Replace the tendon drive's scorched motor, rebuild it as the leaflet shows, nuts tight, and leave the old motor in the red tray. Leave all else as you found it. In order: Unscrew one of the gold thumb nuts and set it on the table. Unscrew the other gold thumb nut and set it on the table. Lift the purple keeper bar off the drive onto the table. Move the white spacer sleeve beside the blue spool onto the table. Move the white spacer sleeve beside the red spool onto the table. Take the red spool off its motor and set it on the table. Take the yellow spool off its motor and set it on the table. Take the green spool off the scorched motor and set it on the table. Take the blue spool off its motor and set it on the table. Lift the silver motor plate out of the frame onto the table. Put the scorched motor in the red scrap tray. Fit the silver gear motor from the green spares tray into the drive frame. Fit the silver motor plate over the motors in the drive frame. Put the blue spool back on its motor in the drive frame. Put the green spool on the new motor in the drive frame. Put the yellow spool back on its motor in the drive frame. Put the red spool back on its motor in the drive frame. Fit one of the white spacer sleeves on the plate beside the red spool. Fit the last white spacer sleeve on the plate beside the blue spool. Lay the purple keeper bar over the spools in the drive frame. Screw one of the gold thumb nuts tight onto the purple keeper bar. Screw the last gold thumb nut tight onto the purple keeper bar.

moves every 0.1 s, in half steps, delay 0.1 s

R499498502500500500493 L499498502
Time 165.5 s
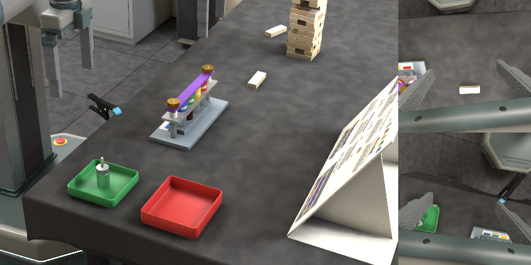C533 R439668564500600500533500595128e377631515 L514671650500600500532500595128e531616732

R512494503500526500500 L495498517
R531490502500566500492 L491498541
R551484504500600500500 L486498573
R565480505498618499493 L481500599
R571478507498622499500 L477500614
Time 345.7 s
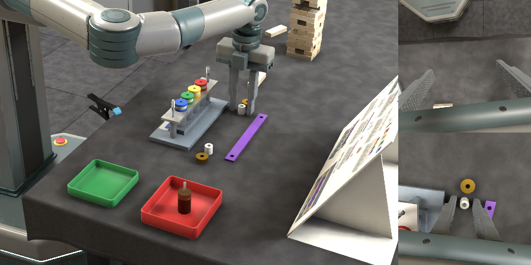C533 R533705599500600500591500459034e464635550 L508671683500600500532500595128e527616764

hold
hold
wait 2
R498476499
R496452501e504468501
R482420505e496454493
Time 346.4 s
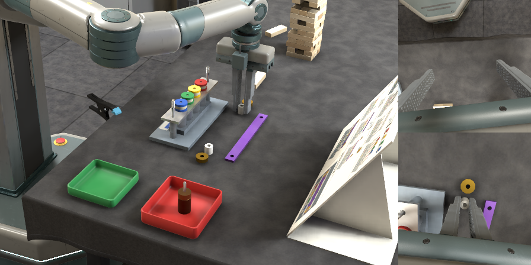C533 R533704600500600500591500459017e464634550 L508671683500600500532500595128e527616764

R465402513
R445394520
R430396527
R419406530
R414420532
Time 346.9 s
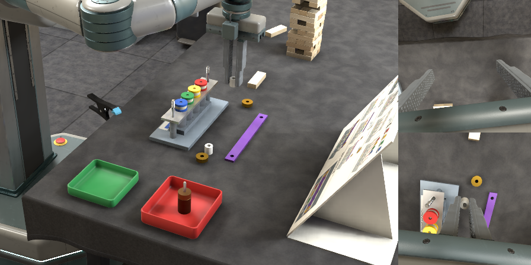C533 R526685602501600500591499459017e461623547 L507671683500600500532500595128e527616764

R426450527
R445478520
R468500512
R486508506
R495508503
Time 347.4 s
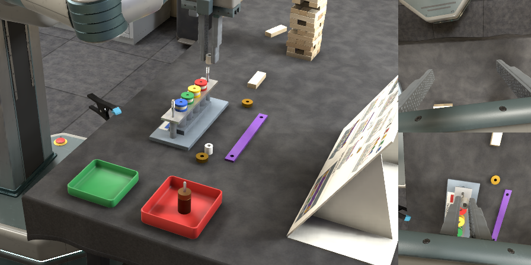C533 R512675607501600500591499459017e457618543 L507671683500600500532500595128e527616764

hold
hold
hold
R498500499
R498504499500502500500
R498508499500514500500
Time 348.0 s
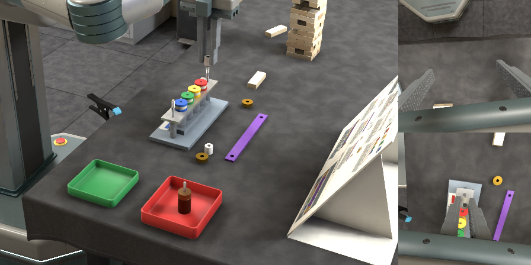C533 R512676608500600500591500459017e457619543 L508671683500600500532500595128e527616764

R498510499500528500500
R498510499500536500500
R498510501500538500500
R498506501500526500500
hold
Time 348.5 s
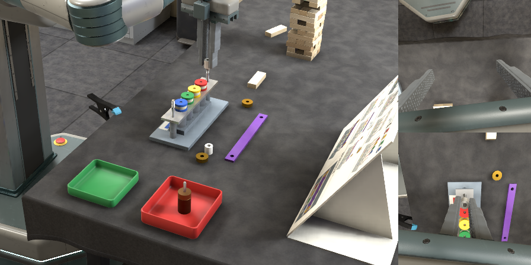C533 R512678608500600500582500443017e457620543 L508671683500600500532500595128e527616764

hold
hold
R498516499
R498534499
R498546499e502522501
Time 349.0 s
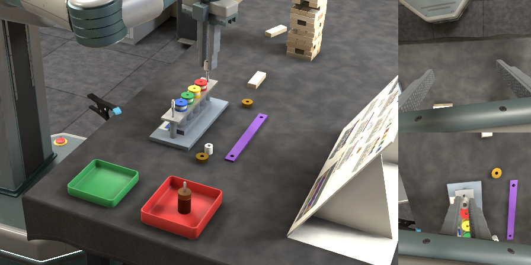C533 R512680608500600500579500438017e457620543 L507671683500600500532500595128e527616764

R498544499
R498532501
R498520501
R498508499
hold
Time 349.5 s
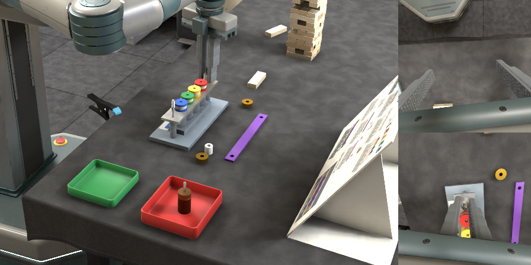C533 R512688608500600500579500438017e457624543 L508671683500600500532500595128e527616764

hold
R498500499500502500500
hold
R498500501500500500517
R498500501500500500500
hold
